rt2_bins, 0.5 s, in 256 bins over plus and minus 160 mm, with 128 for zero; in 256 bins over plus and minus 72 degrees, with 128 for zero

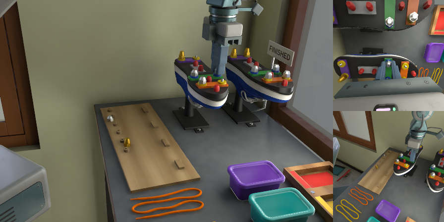R 650 -205 955, 1 -1 -100, -58 -82 0, 15. Base. Camera -107 -527 1229, 76 47 -44, 54 -84 3

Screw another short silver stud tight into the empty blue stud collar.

0 128 128 128 129 128 22 254 128 128 128
